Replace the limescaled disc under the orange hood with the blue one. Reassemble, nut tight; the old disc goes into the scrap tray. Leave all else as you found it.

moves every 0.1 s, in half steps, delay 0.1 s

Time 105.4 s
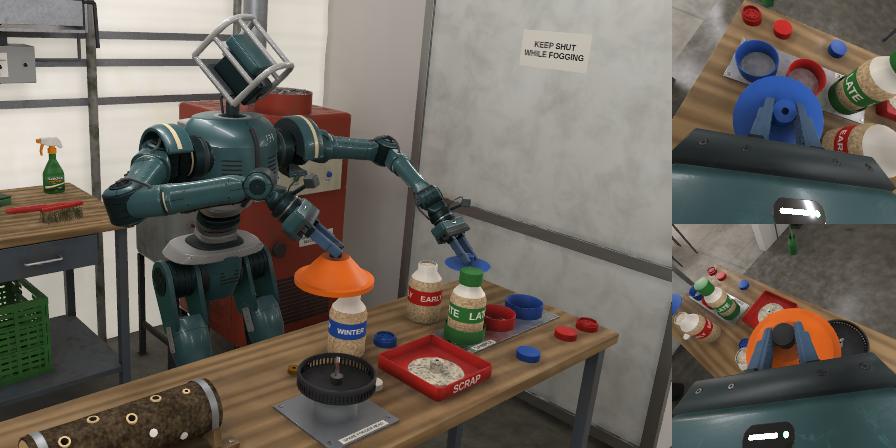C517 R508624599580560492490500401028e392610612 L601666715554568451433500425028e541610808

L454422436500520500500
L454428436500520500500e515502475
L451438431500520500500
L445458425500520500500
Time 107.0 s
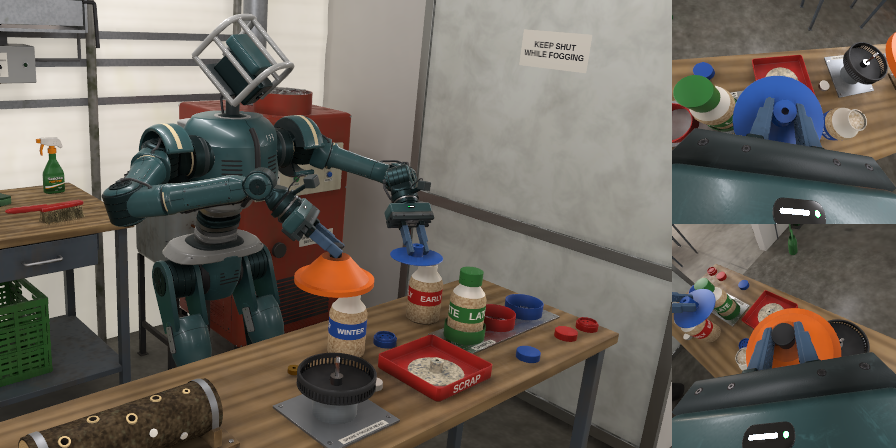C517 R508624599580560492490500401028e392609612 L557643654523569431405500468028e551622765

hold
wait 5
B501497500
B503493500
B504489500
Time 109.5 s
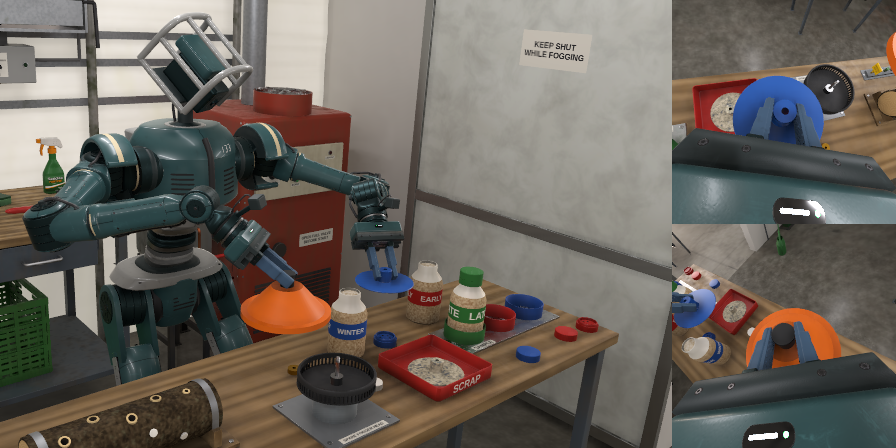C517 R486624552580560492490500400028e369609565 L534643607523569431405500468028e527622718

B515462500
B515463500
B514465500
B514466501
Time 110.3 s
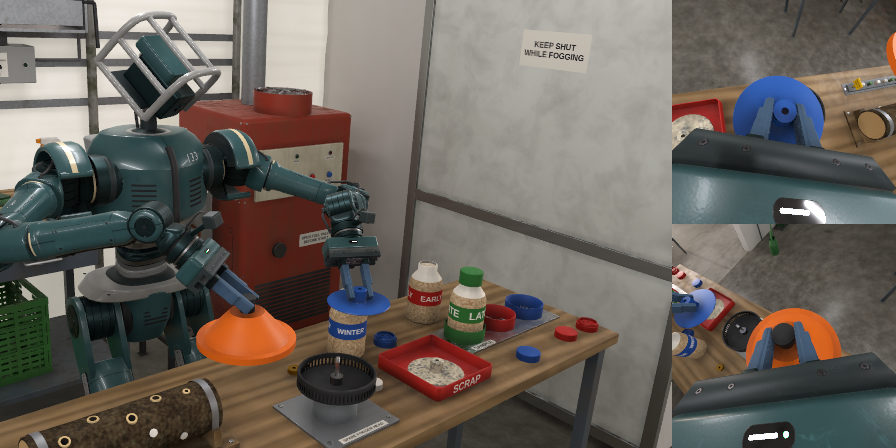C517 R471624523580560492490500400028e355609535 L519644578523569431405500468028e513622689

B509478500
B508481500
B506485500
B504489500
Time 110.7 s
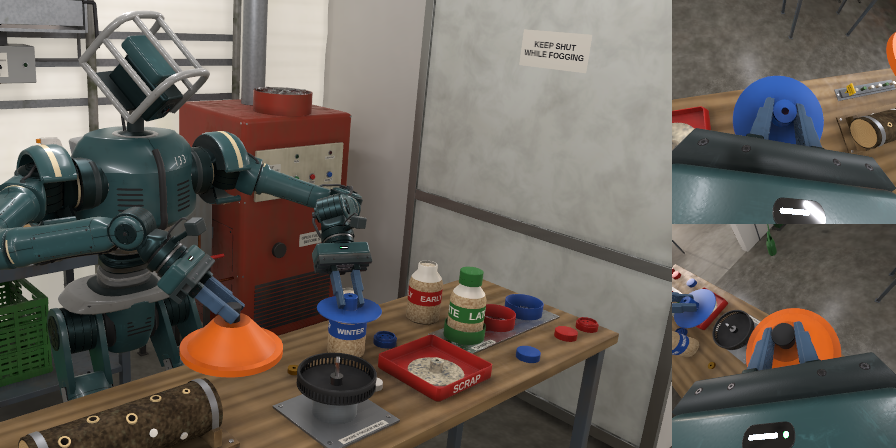C517 R467624513580560492490500400028e350609526 L515644568523569431405500468028e508622680

B503492500
B502495500
hold
hold
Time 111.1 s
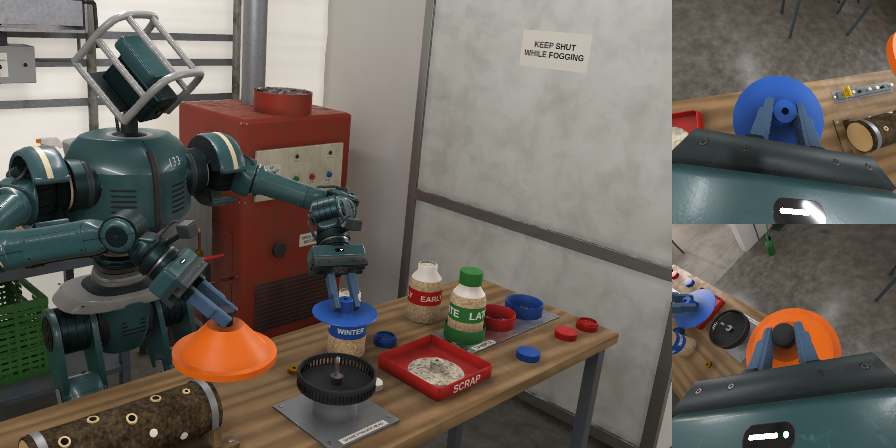C517 R465624510580560492490500400028e348609522 L513643565523569431405500468028e507622676

hold
hold
hold
L499514498
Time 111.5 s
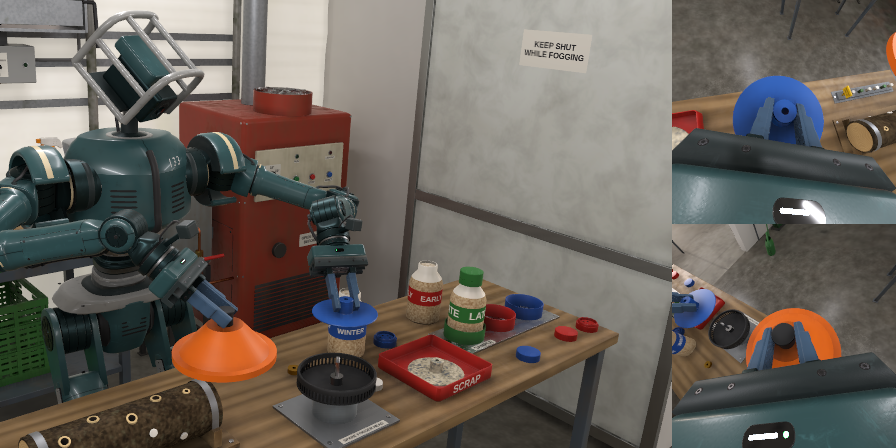C517 R465624510580560492490500400028e348609522 L513643565523569431405500468028e507622676

L497532497
L493558491
L493572490500502500500
L493570490
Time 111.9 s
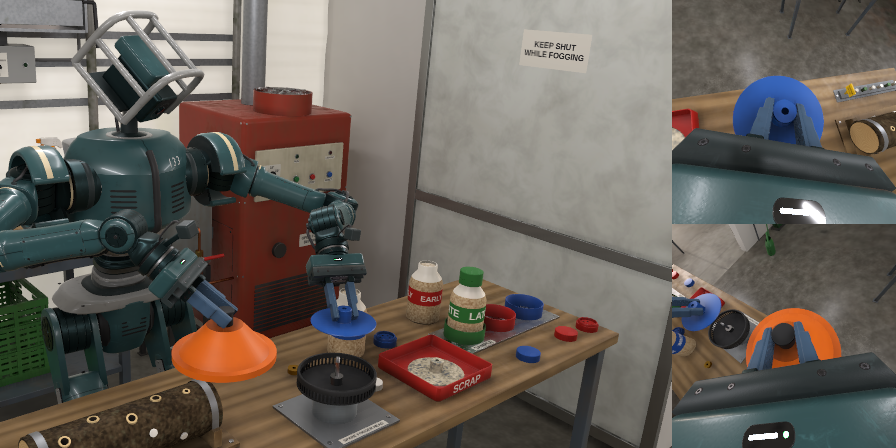C517 R465624510580560492490500400028e348609522 L513650564523569431405500468028e506625676

L494556493
L494534495
L497516497500502500500
L499506498
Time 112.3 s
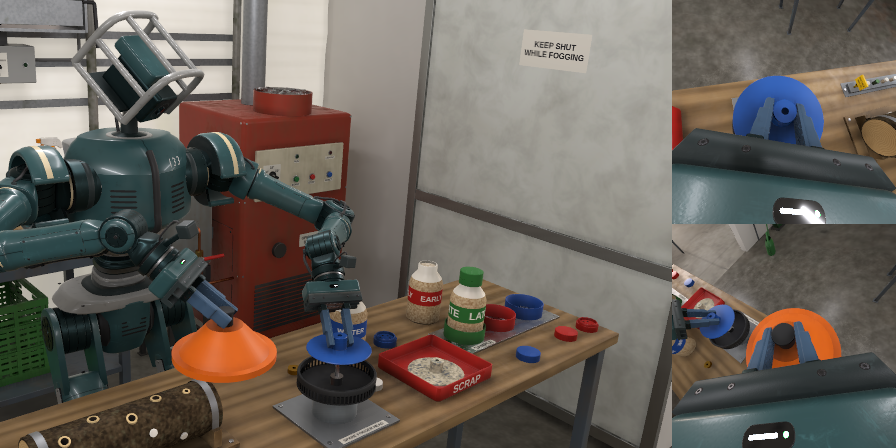C517 R465624510580560492490500400028e348609522 L511662562523569431405500469028e504631675

hold
L501502502
hold
hold
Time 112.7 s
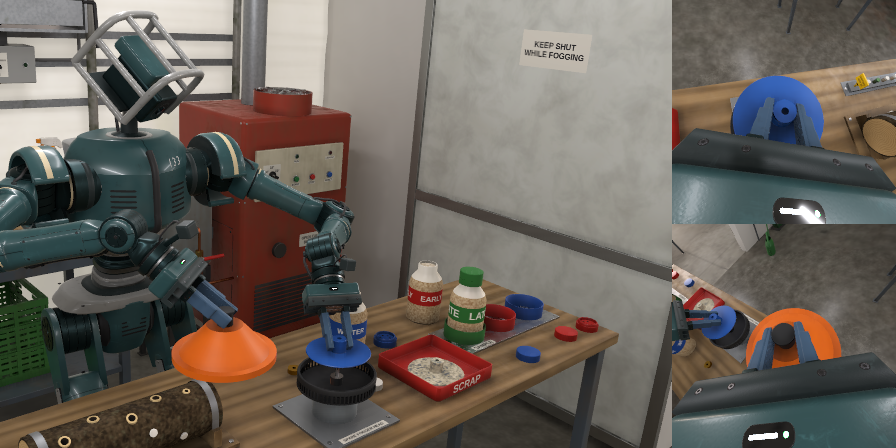C517 R465624510580560492490500400028e348609522 L511663562522569431405500470028e504631675

hold
L500500500
L500504500
L500510500
L500516500
L500518500
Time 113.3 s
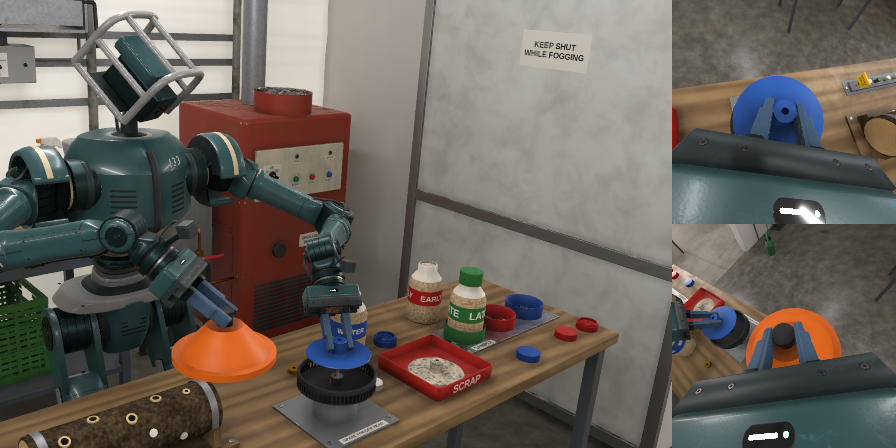C517 R465624510580560492490500400028e348609522 L511665562522569431405500470028e504631675

L500518500
L500518500
L500516500
L500512500
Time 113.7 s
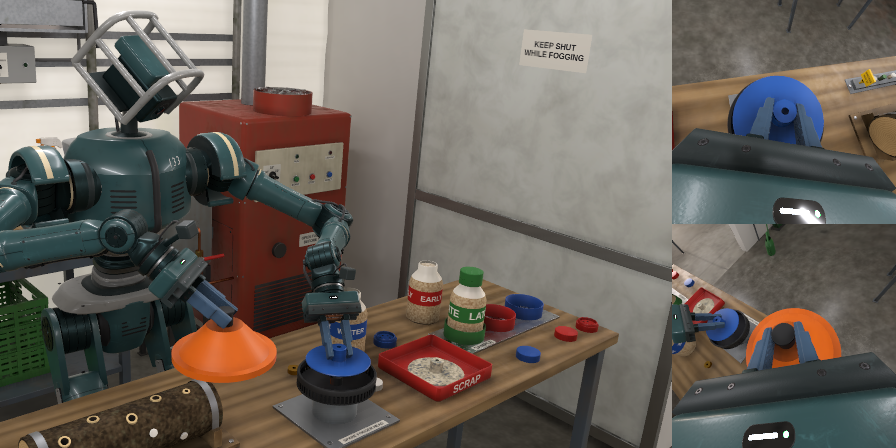C517 R465624510580560492490500400028e348609522 L511669562522569431405500470028e503633675

L500508500
hold
hold
hold
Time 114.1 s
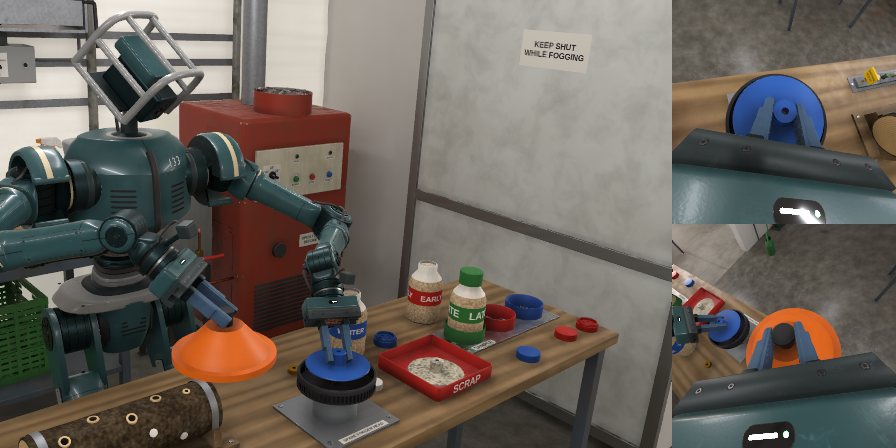C517 R465624510580560492490500400028e348609522 L511671562522569431405500470028e502634675

L500504500
L500510500
L500518500
L500524500
L500524500
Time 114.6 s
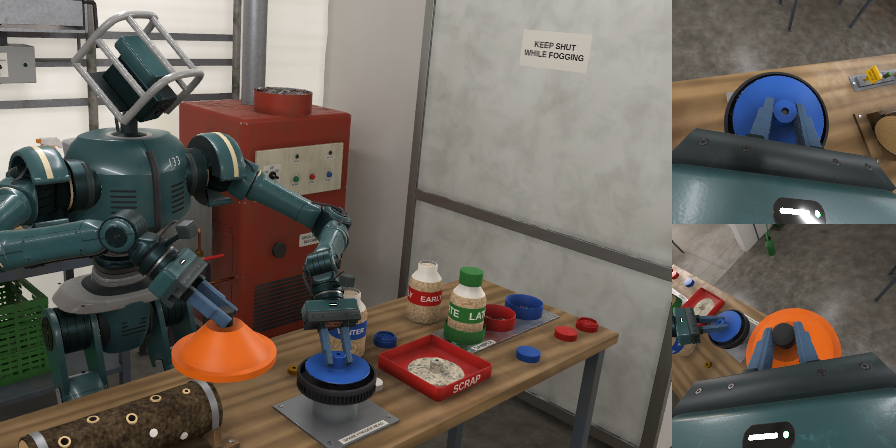C517 R465624510580560492490500400028e348609522 L511673562522569431405500470028e502635675

L500520500
L500514500
L500506500500500500518
L500506500
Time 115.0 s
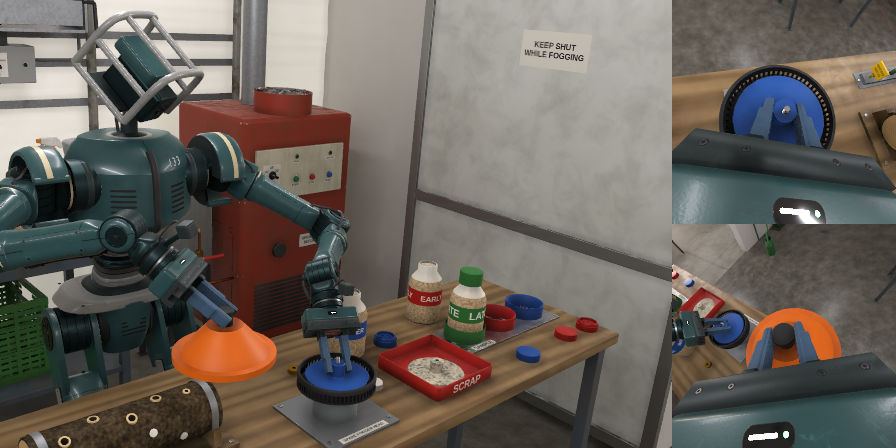C517 R465624510580560492490500400028e348609522 L511677562522569431405500470028e501636676

hold
L500502500
hold
hold
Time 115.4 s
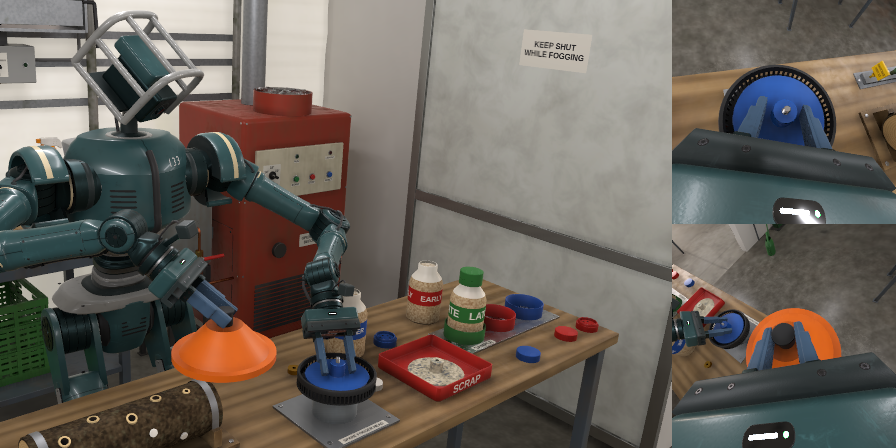C517 R465624510580560492490500400028e348609522 L511677562522569431405500470046e501636675

L499490502
L498474507e508484506
L496456514502498501500e511476509
L488452524506496505506e512474511
L478472540513492509500e508478514
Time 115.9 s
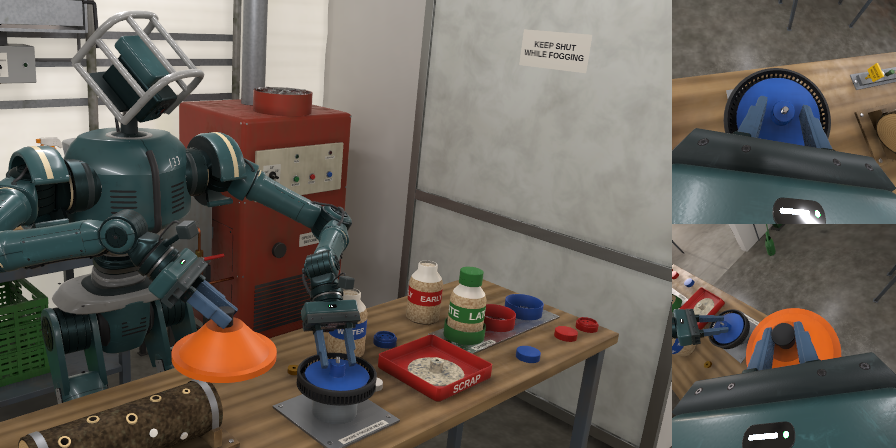C517 R465624510580560492490500400028e348610522 L511672564522569431405500469046e503634677

L470502554522488512500
L464522562527486515500
L459532568530486516500
L459536568532484516500
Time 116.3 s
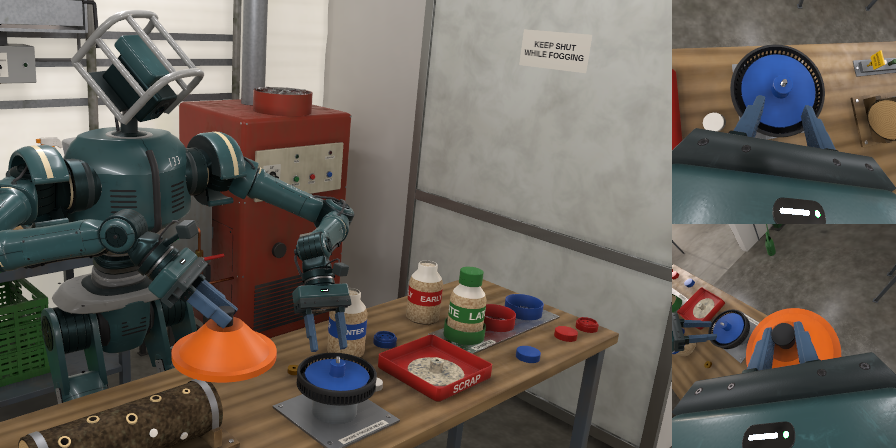C517 R465624510580560492490500400028e348609522 L505670574521580443408497461052e504630680

L459536568532484516500
L459534568530484518500
L460534570530484518500
L459536568532484518500
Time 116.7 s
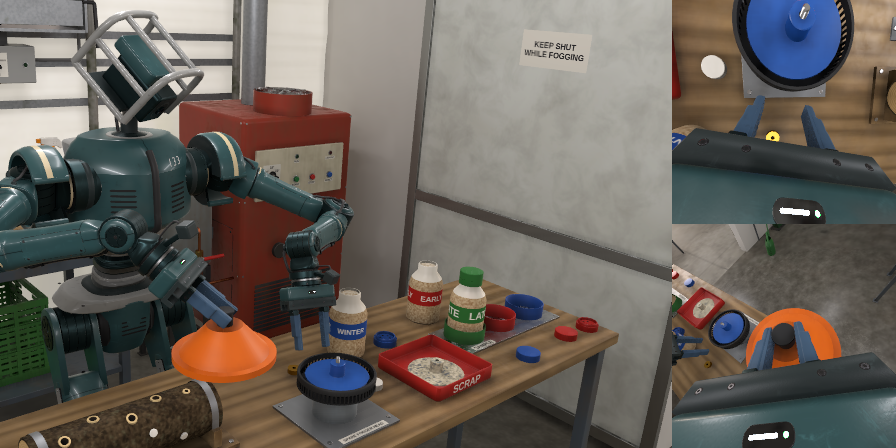C517 R465624510580560492490500400028e348609522 L496677589516592465414496450052e503631682

L463536561532484518500
L473536543530484518500
L484536525528484517500
L493528512522488512500
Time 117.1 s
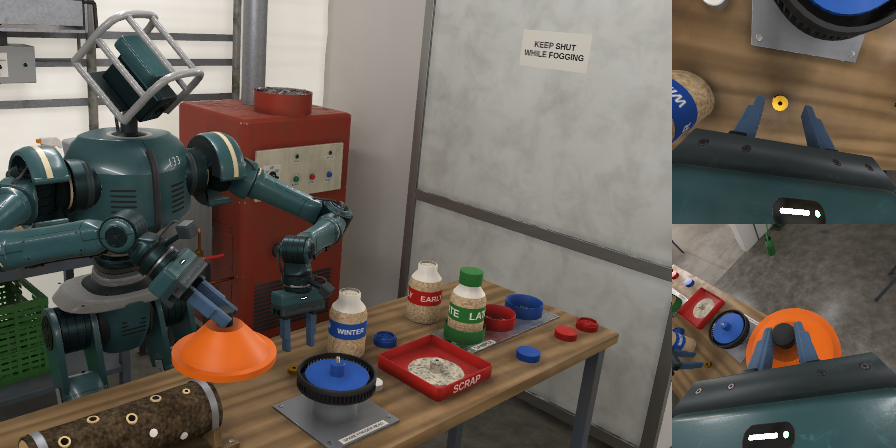C517 R465624510580560492490500400028e348609522 L489684601508599486420497440052e503633681

L497516503512494507500
L498508501505498503500
L500504500502500501500
hold
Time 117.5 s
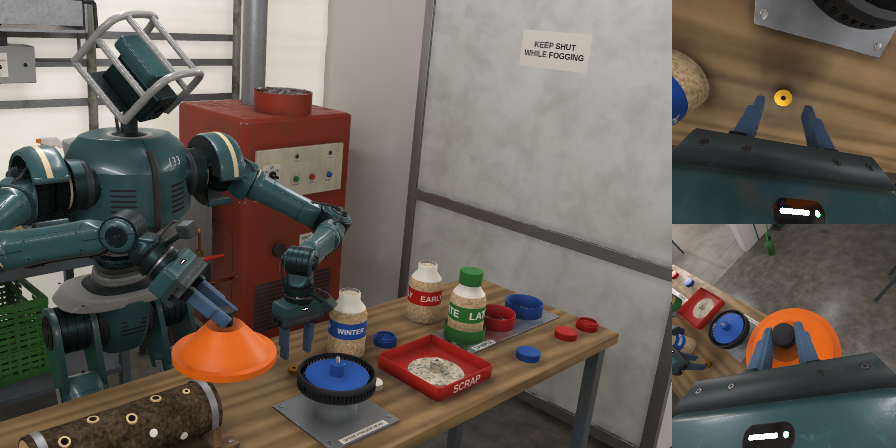C517 R465624510580560492490500400028e348609522 L487689603500600499425500434052e502634677

L500500500
hold
hold
hold
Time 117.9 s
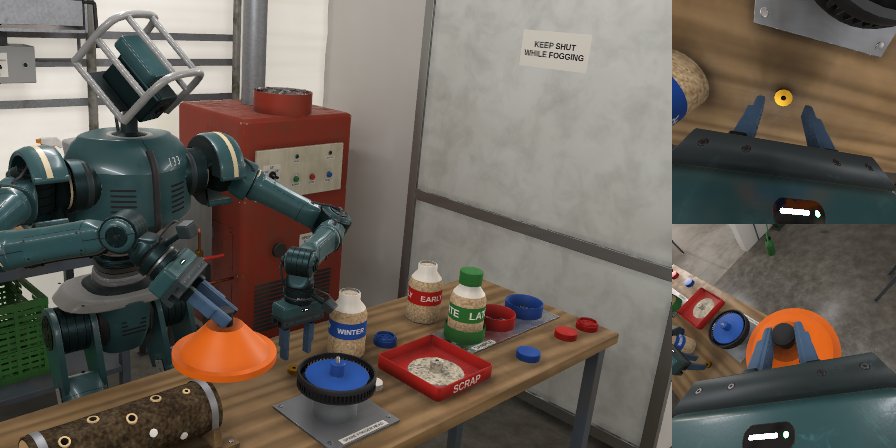C517 R465624510580560492490500400028e348609522 L487689603500600500425500434052e502635677

L500508500500498500492
L500516500
L498526501
L498534501
L500536500
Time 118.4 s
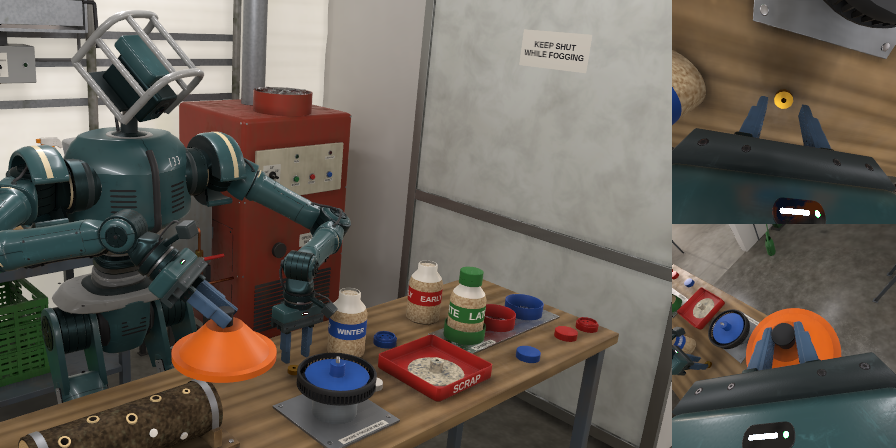C517 R465624510580560492490500400028e348609522 L487693603500600500425500433044e501636677

L500530500
L500520500
L500512500
hold
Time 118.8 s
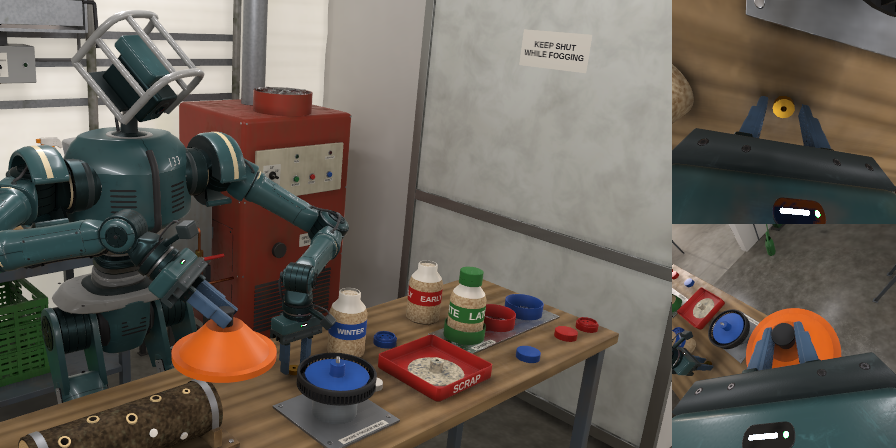C517 R465624510580560492490500400028e348609522 L487699603500600500425500434044e500638677

hold
L499500498500500500460
L500500500500500500460
L500500500500500500460
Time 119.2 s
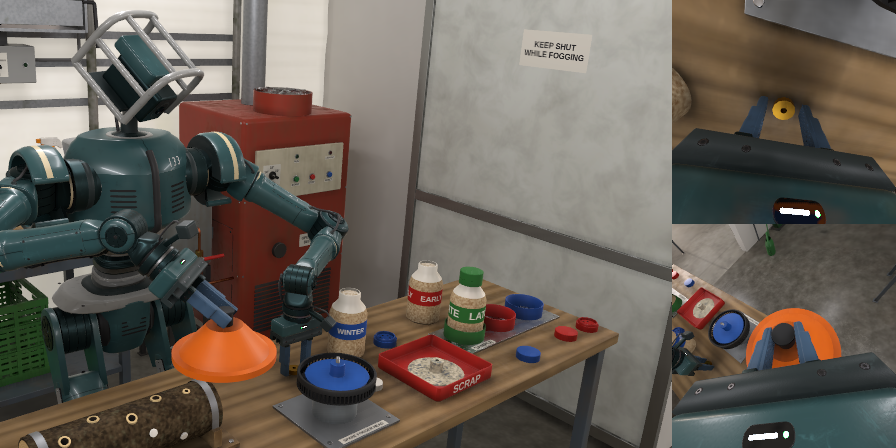C517 R465624510580560492490500400028e348609522 L487700603500600500425500434043e500638677

L500498500500500500466
hold
hold
hold
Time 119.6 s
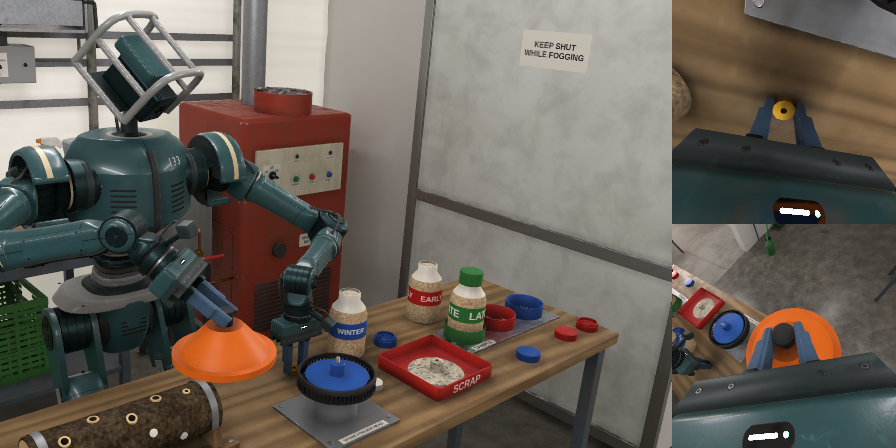C517 R465624510580560492490500400028e348609522 L487700603500600500425500434029e500638677

L500490500
L499476498
L506458492500494500500
L512446484500486500500
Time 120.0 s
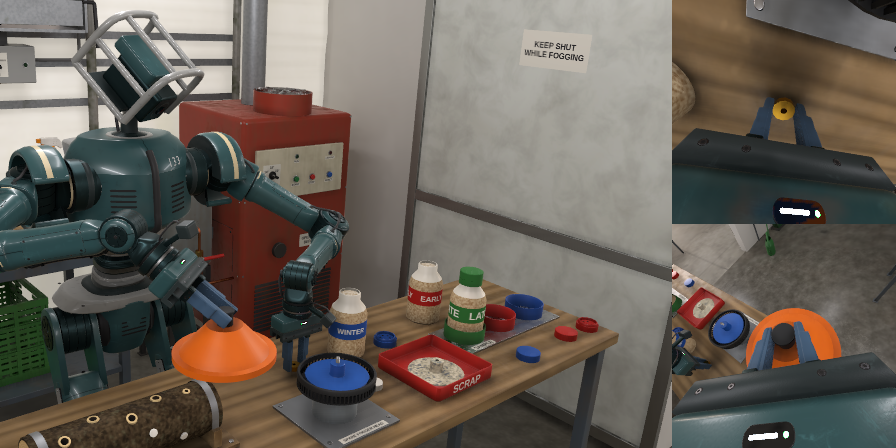C517 R465624510580560492490500400028e348609522 L487696603500600500426500433029e501637677

L516446470500478500500
L522450460500470500500
L527454457501466502500
L527456457500466500500
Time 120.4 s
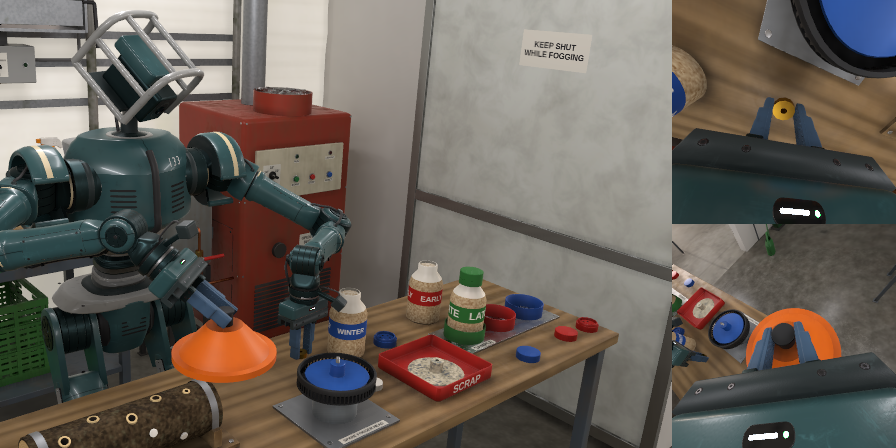C517 R465624510580560492490500400028e348609522 L491686597500600500437500423029e502635672

L527456455500466500500
L528454454500464500500
L528454454500464500500
L528454452500464500500
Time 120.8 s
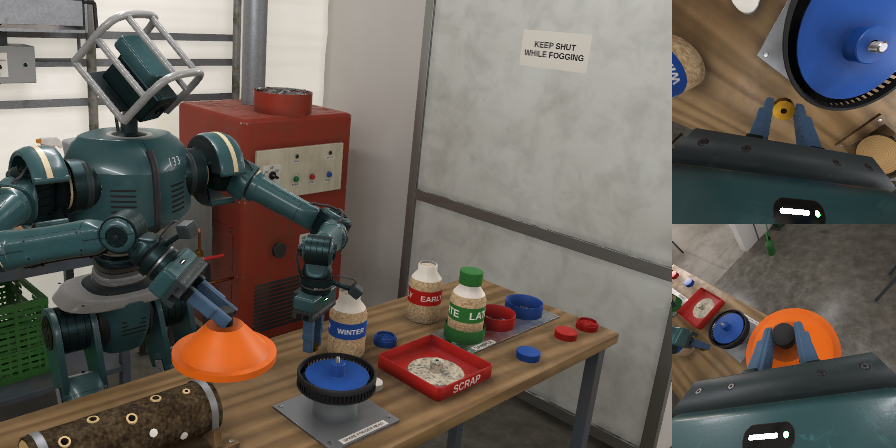C517 R465624510580560492490500400028e348609522 L497675586500600500462500407029e502632662

L528458452500464500500
L530462452500466500500
L531468449500466500500
L531474449500466500500
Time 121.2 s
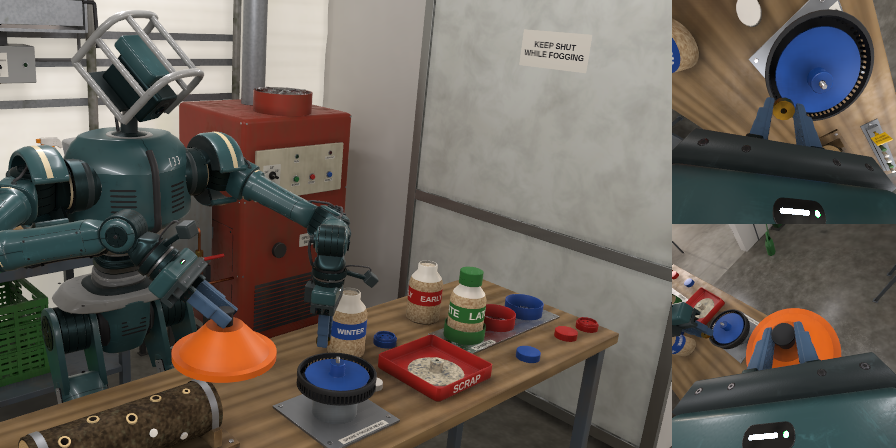C517 R465624510580560492490500400028e348609522 L504667576499600500488500401029e501627651

L527484455500466500500
L521494465499466498500
L516504475499466498500
L510508483500470500500
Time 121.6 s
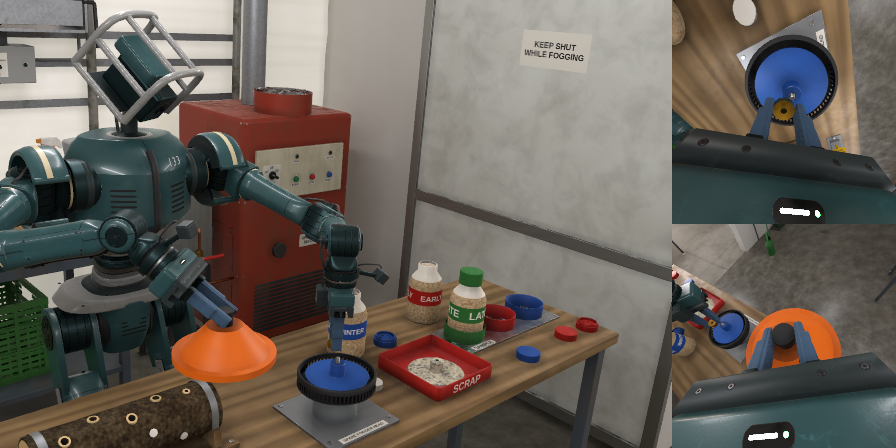C517 R465624510580560492490500400028e348609522 L509664567500600500513500401029e497623641

L505508490498478501500
L503506495498486501500
L502504499500494500500
hold
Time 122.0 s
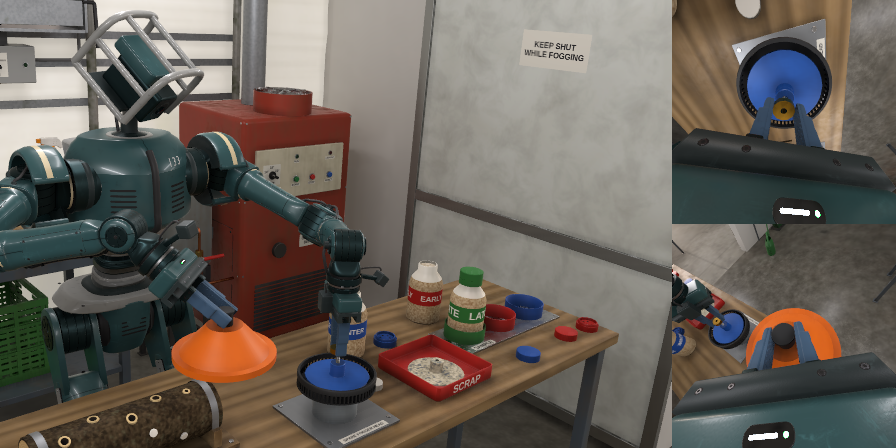C517 R465624510580560492490500400028e348609522 L510666565500600500528500404029e496623638

hold
L499498498500500500500
hold
L500500500
hold
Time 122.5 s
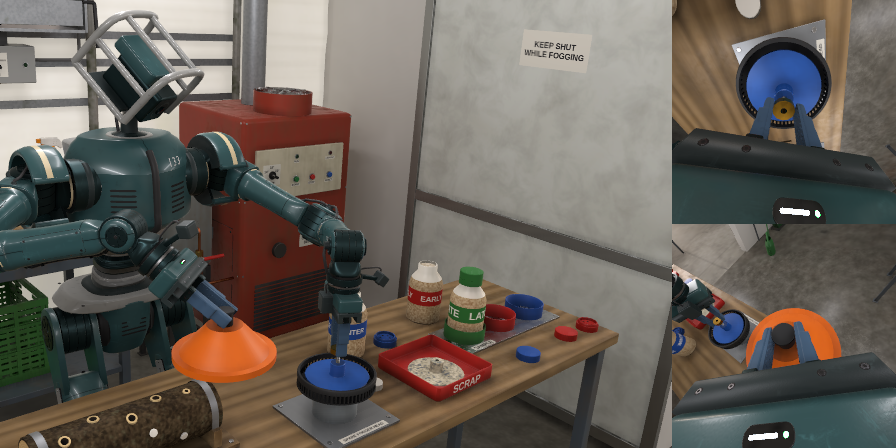C517 R465624510580560492490500400028e348609522 L510666565500600500528500404029e496623638

hold
L500502500
L500504500
L501508502
L501512502
L501514502
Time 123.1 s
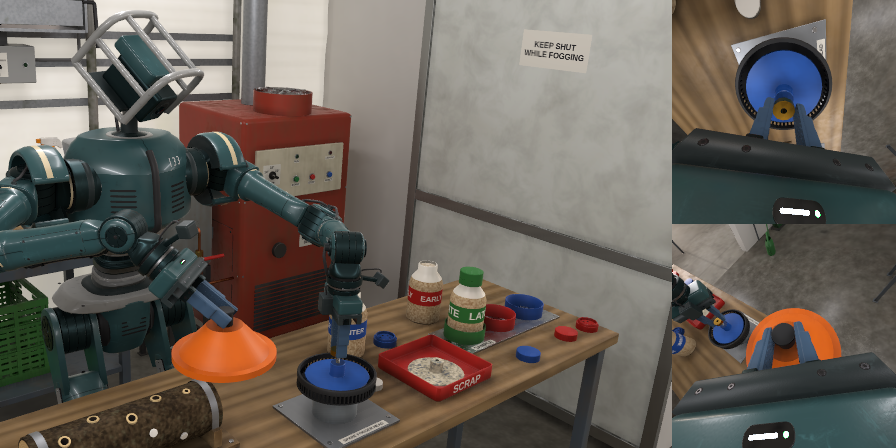C517 R465624510580560492490500400028e348609522 L510666565500600500528500404029e496623638

L500514500
L498512501
L498508501
hold
